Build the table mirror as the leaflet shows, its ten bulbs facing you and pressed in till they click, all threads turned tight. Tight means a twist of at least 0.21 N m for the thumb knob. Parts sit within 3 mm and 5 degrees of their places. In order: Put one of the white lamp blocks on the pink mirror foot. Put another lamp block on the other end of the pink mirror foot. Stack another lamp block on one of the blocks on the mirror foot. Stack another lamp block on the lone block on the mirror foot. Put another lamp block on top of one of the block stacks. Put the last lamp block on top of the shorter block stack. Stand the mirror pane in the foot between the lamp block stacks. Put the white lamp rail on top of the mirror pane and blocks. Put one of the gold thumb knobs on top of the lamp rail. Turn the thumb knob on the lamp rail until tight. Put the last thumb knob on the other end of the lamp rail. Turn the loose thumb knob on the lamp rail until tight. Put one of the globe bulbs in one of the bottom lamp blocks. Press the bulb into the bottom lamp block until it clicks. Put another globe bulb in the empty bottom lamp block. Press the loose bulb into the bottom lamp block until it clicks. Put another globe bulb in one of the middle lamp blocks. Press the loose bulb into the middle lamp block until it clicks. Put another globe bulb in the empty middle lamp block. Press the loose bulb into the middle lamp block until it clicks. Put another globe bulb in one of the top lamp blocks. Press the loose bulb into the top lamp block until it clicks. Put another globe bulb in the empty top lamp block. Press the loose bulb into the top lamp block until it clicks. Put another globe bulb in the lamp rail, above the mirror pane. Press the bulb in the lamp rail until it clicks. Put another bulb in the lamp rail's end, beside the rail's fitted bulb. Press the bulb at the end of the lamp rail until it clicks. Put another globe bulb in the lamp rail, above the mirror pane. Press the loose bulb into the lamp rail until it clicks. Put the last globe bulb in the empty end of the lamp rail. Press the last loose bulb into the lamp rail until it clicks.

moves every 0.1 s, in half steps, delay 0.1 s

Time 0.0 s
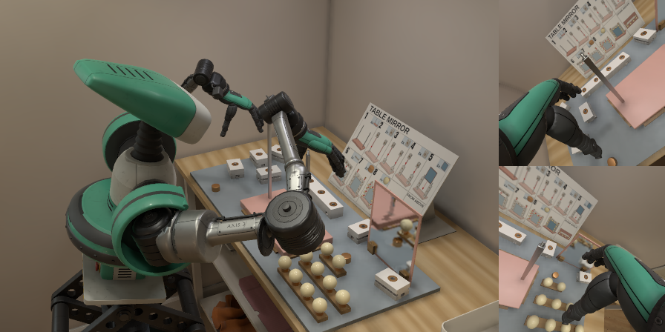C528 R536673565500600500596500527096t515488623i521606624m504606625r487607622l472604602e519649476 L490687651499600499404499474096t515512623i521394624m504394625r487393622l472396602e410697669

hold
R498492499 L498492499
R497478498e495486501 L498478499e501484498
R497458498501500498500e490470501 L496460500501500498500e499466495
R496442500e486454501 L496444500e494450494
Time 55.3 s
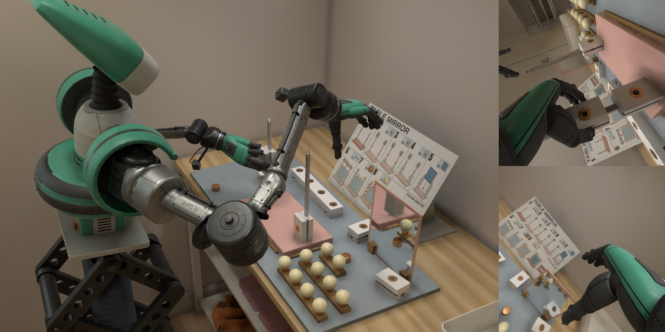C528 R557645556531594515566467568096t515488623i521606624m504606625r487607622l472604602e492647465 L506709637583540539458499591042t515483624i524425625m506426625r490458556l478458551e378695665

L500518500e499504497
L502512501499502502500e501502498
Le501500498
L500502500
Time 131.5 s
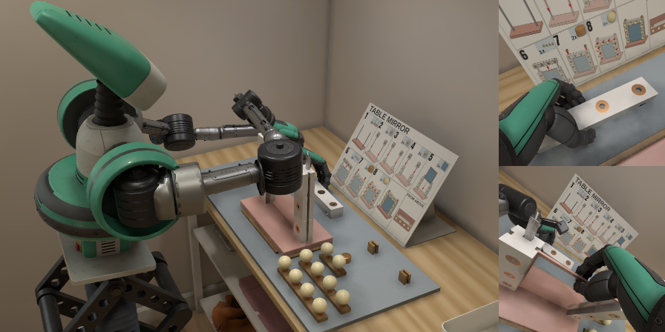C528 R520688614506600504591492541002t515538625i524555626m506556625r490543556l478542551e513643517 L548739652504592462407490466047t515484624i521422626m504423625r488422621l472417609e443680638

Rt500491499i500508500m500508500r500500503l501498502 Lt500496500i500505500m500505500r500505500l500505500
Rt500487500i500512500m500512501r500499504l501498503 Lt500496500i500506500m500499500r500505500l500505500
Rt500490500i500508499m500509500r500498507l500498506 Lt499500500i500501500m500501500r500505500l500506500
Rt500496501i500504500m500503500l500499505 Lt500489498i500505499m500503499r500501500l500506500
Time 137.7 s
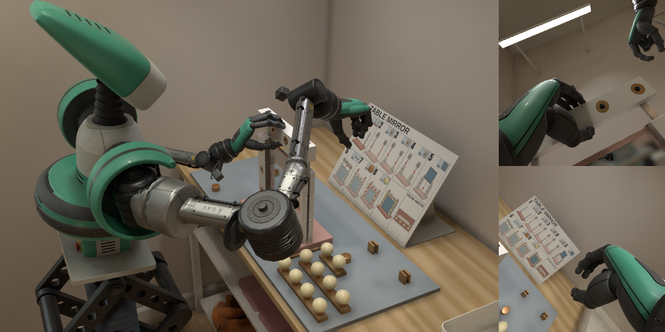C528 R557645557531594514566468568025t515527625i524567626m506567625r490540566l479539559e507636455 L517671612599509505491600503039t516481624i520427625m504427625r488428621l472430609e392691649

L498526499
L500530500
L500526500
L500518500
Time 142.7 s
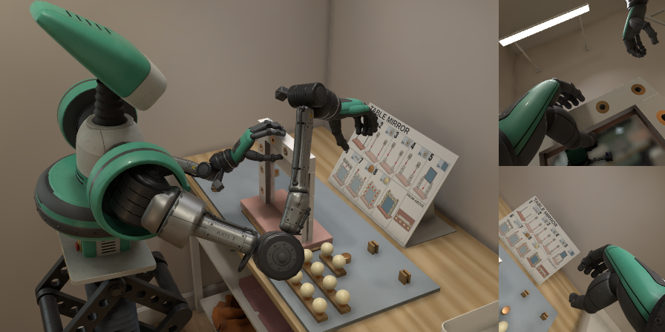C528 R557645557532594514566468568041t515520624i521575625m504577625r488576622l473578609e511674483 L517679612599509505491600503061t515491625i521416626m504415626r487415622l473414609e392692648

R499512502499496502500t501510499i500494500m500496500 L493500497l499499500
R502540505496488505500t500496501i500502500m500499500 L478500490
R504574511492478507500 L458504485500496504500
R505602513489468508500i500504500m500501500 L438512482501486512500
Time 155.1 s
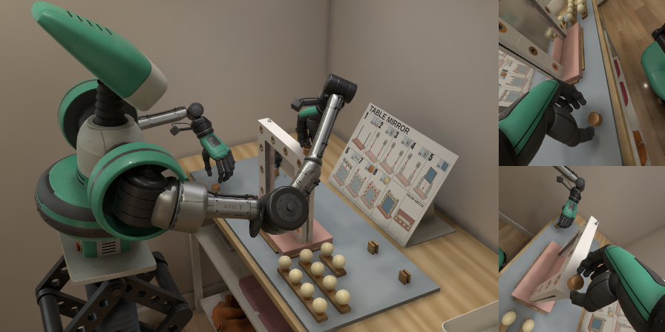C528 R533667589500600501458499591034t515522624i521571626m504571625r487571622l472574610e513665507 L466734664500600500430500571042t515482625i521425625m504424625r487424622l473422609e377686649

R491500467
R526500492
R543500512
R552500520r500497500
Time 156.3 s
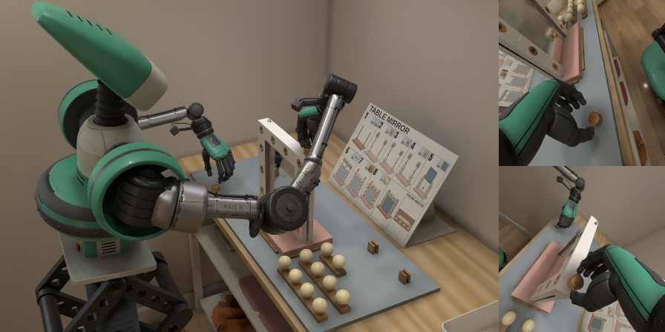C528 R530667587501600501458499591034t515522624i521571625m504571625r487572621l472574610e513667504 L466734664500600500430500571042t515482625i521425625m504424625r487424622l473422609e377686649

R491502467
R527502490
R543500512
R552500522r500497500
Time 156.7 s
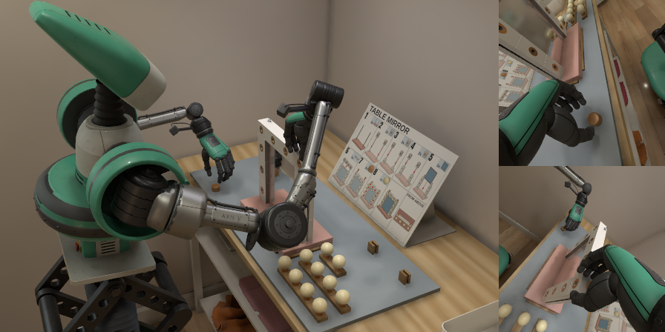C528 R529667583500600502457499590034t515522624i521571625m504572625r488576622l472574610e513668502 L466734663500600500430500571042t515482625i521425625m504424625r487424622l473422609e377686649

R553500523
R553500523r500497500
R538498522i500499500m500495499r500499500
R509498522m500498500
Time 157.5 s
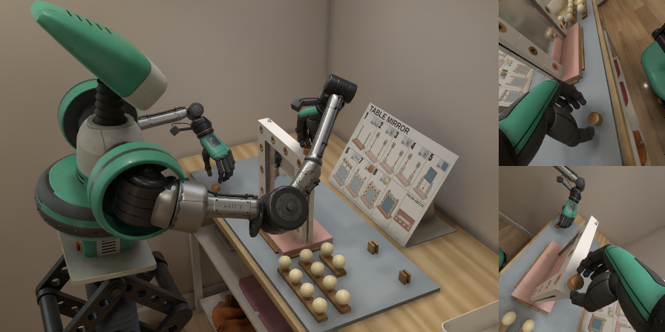C528 R530667587501600501458499591034t515522624i521571625m504571625r488572622l472574610e513668504 L466734664500600500430500571042t515482625i521425625m504424625r487424622l473422609e377686649

R489500466
R527500490
R543500512
R552500522
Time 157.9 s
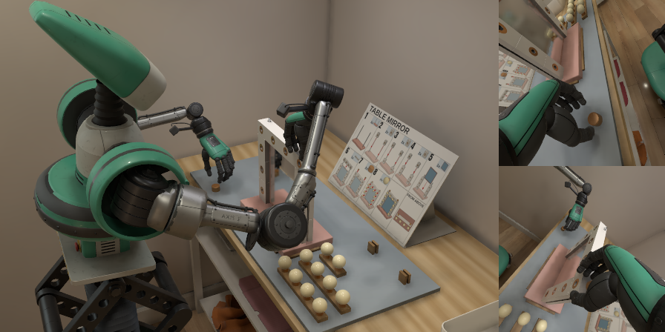C528 R528667582501600502458499591034t515522624i521571625m504572625r488574622l472574610e513669501 L466734663500600500430500571042t515482625i521425625m504424625r487424622l473422609e377686649

R553502523r499495499
R553500523m499497500
R538500522r500499500
R509500522
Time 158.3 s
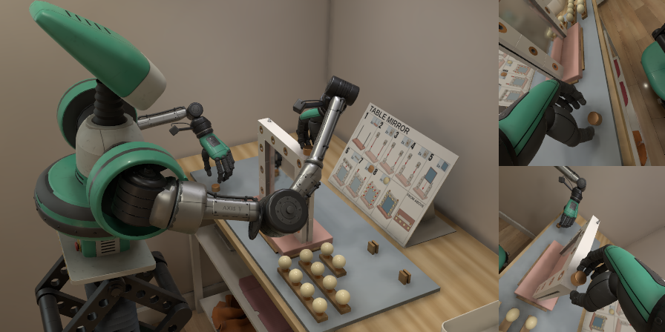C528 R538667588500600501457499590036t515522624i521575626m504572625r487571621l472574610e514662508 L466734663500600500430500571042t515482625i521425625m504424625r487424622l473422609e377686649

R469500510i500496499
R426498483i500499500
R419498460
R447500453i500501500
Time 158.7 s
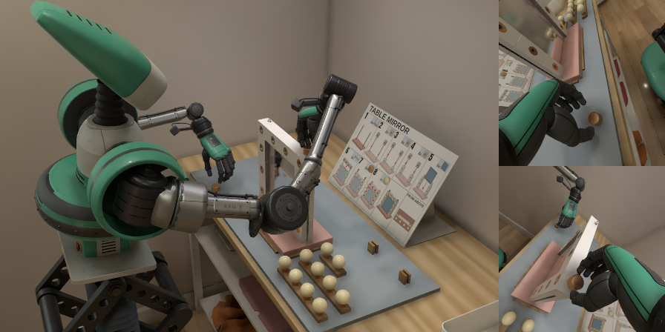C528 R530667587501600501458499591034t515522624i521571625m504571626r487571622l472574610e513668504 L466734664500600500430500571042t515482625i521425625m504424625r487424622l473422609e377686649

R489500466
R526502492
R542500513
R552500522
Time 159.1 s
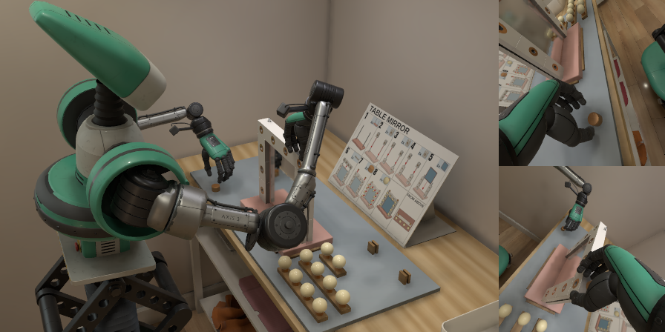C528 R529667583500600502457499590034t515522624i521571625m504571626r488575622l472574610e513668502 L466734663500600500430500571042t515482625i521425625m504424625r487424622l473422609e377686649

R556502522
R556500522m500498499
R538500522m500496498
R508500521i499495500m500499500
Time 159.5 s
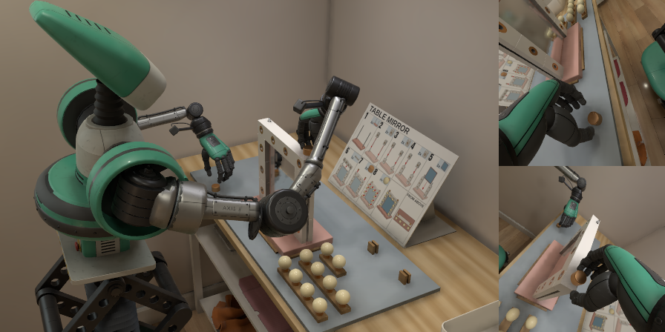C528 R538667588500600501457499590037t515522624i522575626m504572625r487572622l472574610e514663508 L466734663500600500430500571042t515482625i521425625m504424625r487424622l473422609e377686649

R482500516
R471498502i500499500
R475498493
hold
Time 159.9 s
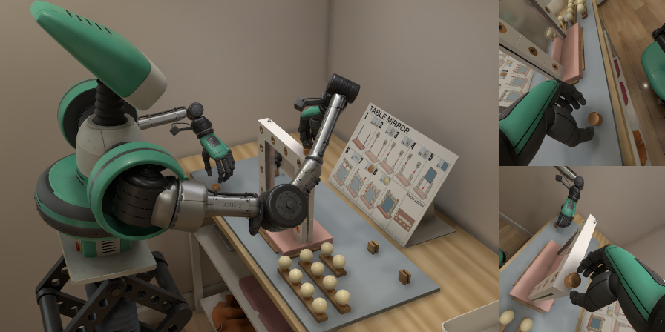C528 R536667590500600501458499591034t515522624i521571626m504571626r487572622l472574610e513664509 L466734663500600500430500571042t515482625i521425625m504424625r487424622l473422609e377686649

R497500496
hold
hold
R468500469
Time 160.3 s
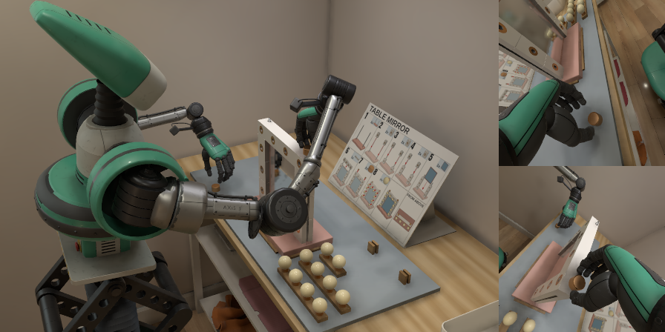C528 R535667589500600501458499591034t515522624i521571625m504571626r487572622l472574610e513665507 L466734663500600500430500571042t515482625i521425625m504424625r487424622l473422609e377686649

R445498443e499534442
R469500454
R514498489r500499500
R544500514r501495499
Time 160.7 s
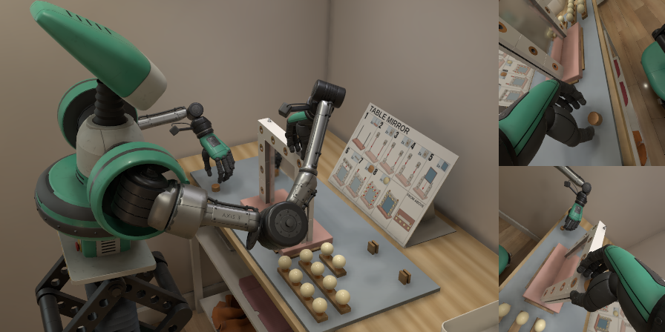C528 R528667582501600502457499590034t515522624i521571625m504571626r487577622l472574610e513668501 L466734663500600500430500571042t515482625i521425625m504424625r487424622l473422609e377686649

R556500522r500492499
R558500523m500498499r500492498
R550500521m500493498r500497499
R523500522r500501500
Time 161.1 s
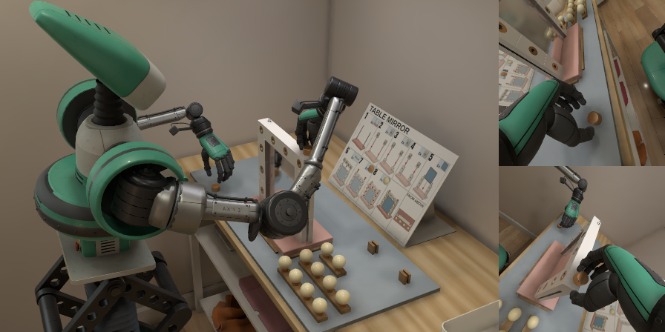C528 R536667586500600501457499590038t515522624i522576626m504574626r488571621l472574610e514664505 L466734664500600500430500571042t515482625i521425625m504424625r487424622l473422609e377686649

R487500518i499493499m500499500
R442498497i499495499m500501500
R414498471i500499500
R434500453i500501500
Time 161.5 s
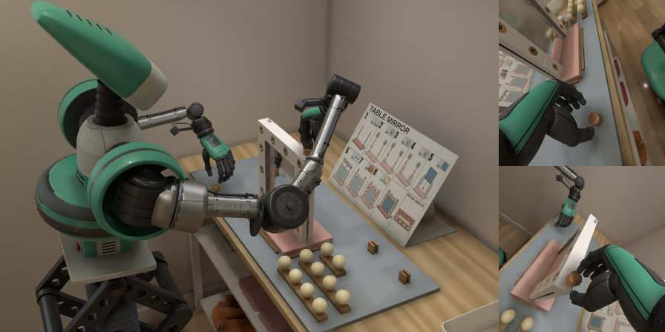C528 R533667588501600501458499591033t515522624i521570625m504571625r488571621l472574610e513667505 L466734663500600500430500572042t515482625i521425625m504424625r487424622l473422609e377686649

R472500456
R515500478
R538500504
R551500519
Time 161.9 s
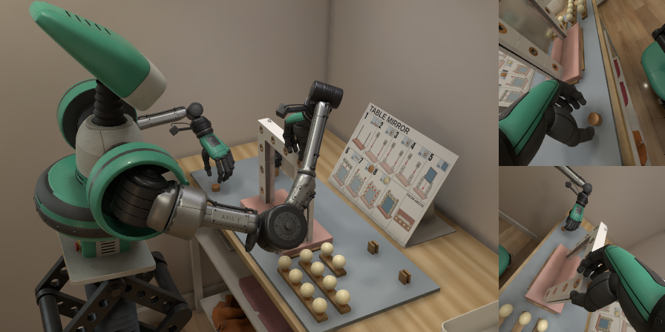C528 R528667582501600502457499590034t515522624i521571625m504571625r488575622l472574610e513669501 L466733663500600500430500571042t515482625i521425625m504424625r487424622l473422609e377686649

R558502523
R559502521r499493499
R552502522m499494499r500498500
R523502522m499495499
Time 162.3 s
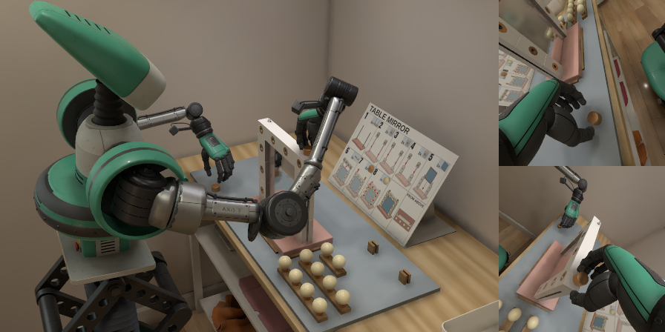C528 R537667587500600501457499590038t515522624i522577626m504573625r487571621l472574610e514663507 L466734664500600500430500571042t515482625i521425625m504424625r487424622l473422609e377686649

R486500520i499493499m500499500r500501500
R440500496i500495500r500501500
R415498469i500499500
R434500453i500501500
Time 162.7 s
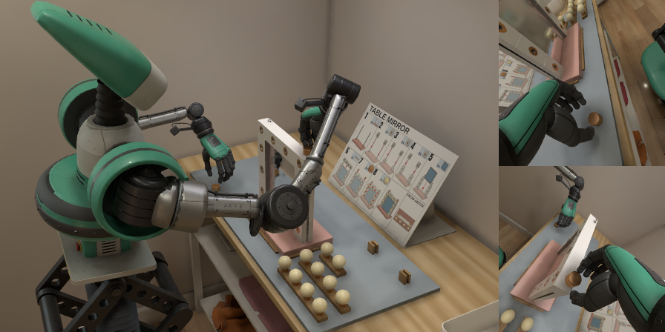C528 R532667588500600501458499591033t515522624i521570625m504571625r488572621l472574610e513667505 L466734663500600500430500572042t515482625i521425625m504424625r487424622l473422609e377686649

R474500457
R515500478
R539500503
R551500519
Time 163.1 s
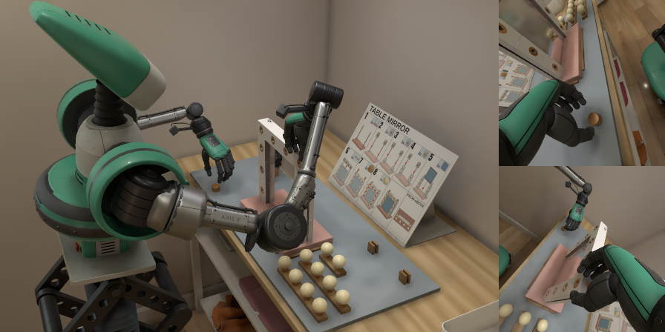C528 R528667582501600502457499590034t515522624i521571625m504571625r488576622l472574610e513669501 L466734663500600500430500571042t515482625i521425625m504424625r487424622l473422609e377686649

R558502523r499493499
R559502521r499493499
R550502521m499494499r500498500
R523502522m499494499
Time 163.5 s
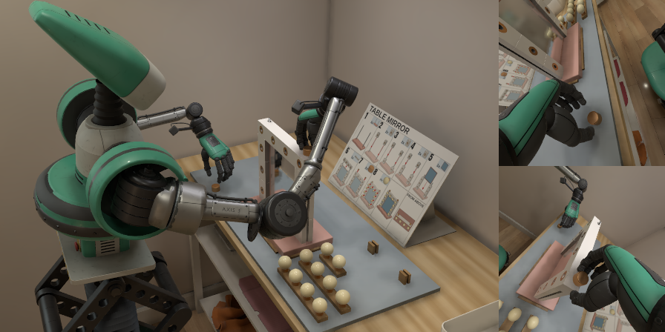C528 R537667587500600501457499590038t515522624i522577626m504573626r487571621l472574610e514664507 L466734664500600500430500571042t515482625i521425625m504424625r487424622l473422609e377686649

R486500520i499492500m500499500r500501500
R442498497i500495500r500501500
R414498471i500499500e496540456
R434500453i500501500
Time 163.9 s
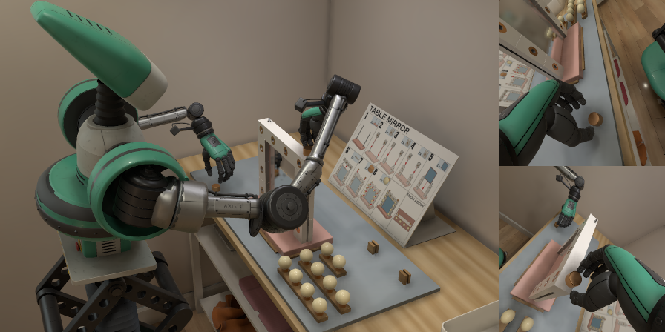C528 R532667588500600501458499591033t515522624i521570625m504571625r487572621l472574610e513667505 L466734663500600500430500572042t515482625i521425625m504424625r487424622l473422609e377686649

R472500456
R515500478
R539500503
R551500518
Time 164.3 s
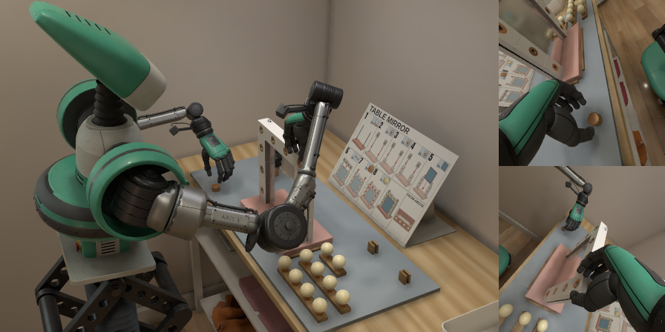C528 R528667582500600502457499590034t515522624i521571626m504571625r488575622l472574610e513669501 L466733663500600500430500571042t515482625i521425625m504424625r487424622l473422609e377686649

R558502523r499494499
R558502523r500493499
R550502521m499494498r500498500
R523500522m499495498
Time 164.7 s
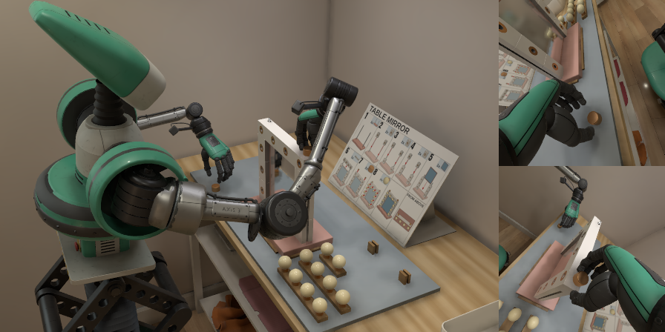C528 R536667586500600501457499590038t515522624i522575626m504575626r487571621l472574610e514665505 L466734664500600500430500571042t515482625i521425625m504424625r487424622l473422609e377686649

R487500518i499493499m500499500r500501500
R442498497i500495499r500501500
R415498469i500499500
R434500453i500501500
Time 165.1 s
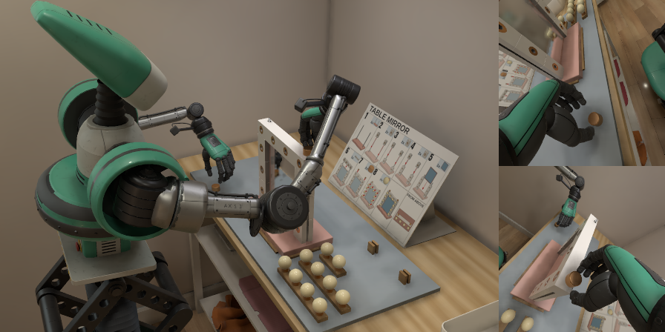C528 R535668589500600501458499591033t515522624i521570625m504571625r487572621l472574610e513665507 L466734663500600500430500572042t515482625i521425625m504424625r487424622l473422609e377686649

R472502456
R515502478
R538500504
R551500519
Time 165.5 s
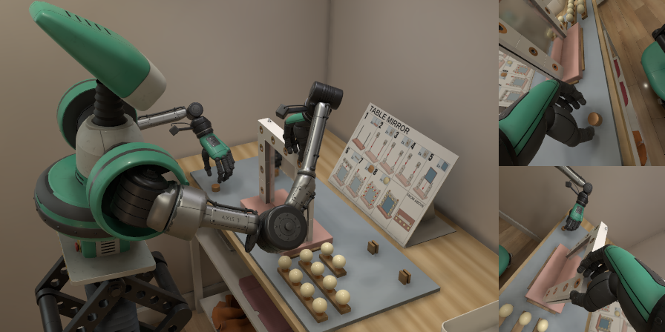C528 R528668581501600502457499590034t515522624i521571625m504571625r488575622l472574610e513669501 L466733663500600500430500571042t515482625i521425625m504424625r487424622l473422609e377686649

R558500523r499494499
R559502521r499493499
R552500522m499494498r500497500
R523500522m500495498r500500501
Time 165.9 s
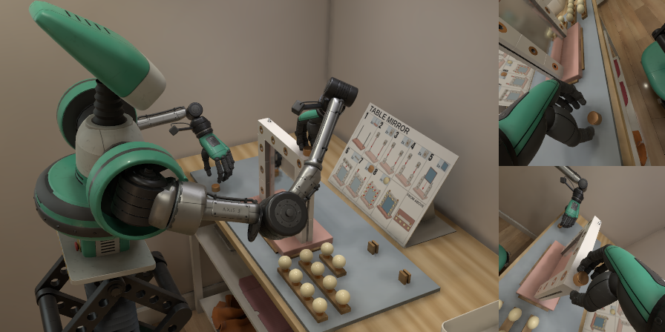C528 R536668586500600501457499590038t515522624i522575626m504575626r487572621l472574610e513665506 L466734664500600500430500571042t515482625i521425625m504424625r487424622l473422609e377686649

R486498520i499493499m500499500r500501500
R440500496i500495499r500501500
R414498471i500499500
R434500453i500501500m500501500
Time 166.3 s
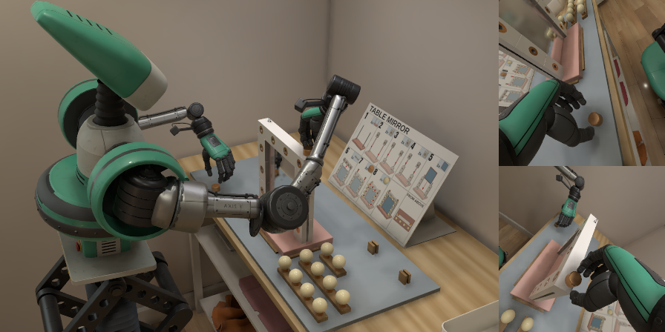C528 R532668588500600501458499591033t515522624i521570625m504571625r487572622l472574610e513668505 L466734663500600500430500572042t515482625i521425625m504424625r487424622l473422609e377686649

R472500456
R515502478
R539500503
R551500519
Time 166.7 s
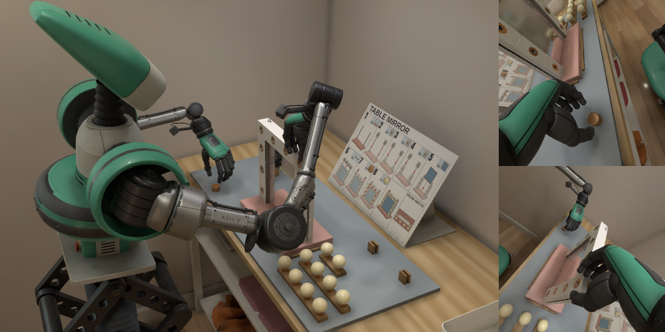C528 R527668581501600502458499591034t515522624i521571625m504572625r488574622l472574610e512670500 L466733663500600500430500571042t515482625i521425625m504424625r487424622l473422609e377686649

R558502523r499494499
R558502523r500493499
R552500522m499494499r500498500
R523498522m500495499
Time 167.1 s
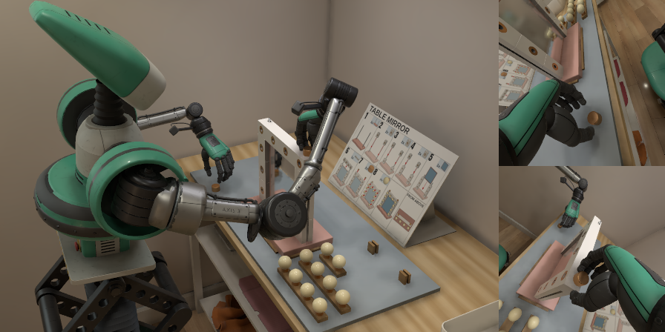C528 R537668587500600501457499590038t515522624i521577626m504573626r487571621l472574610e513664507 L466734664500600500430500571042t515482625i521425625m504424625r487424622l473422609e377686649

R491500520i500493500m500499500r500501500
R472500509
R470500497i500499500
R484498492
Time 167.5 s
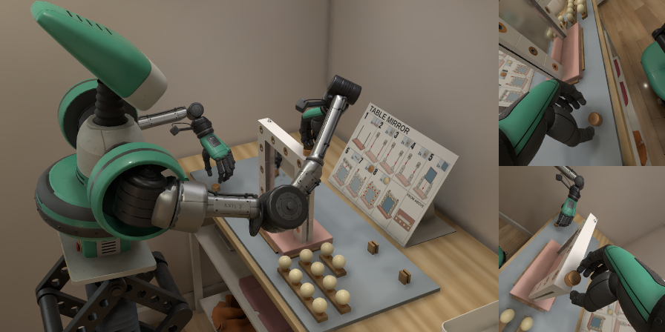C528 R536668589500600501458499591034t515522624i521570626m504571625r487572621l472574610e513665508 L466734663500600500430500572042t515482625i521425625m504424625r487424622l473422609e377686649

R494500495i500501500
hold
R500500500
hold
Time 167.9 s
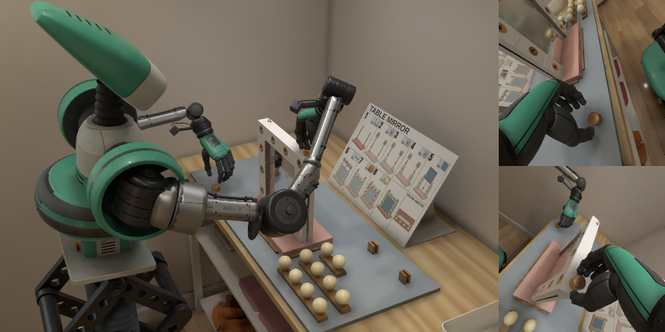C528 R535668589500600501458499591034t515522624i521571625m504571625r487572621l472574610e513665507 L466734663500600500430500571042t515482625i521425625m504424625r487424622l473422609e377686649

R483498485
R452500455e500526453
R455500450
R494500475
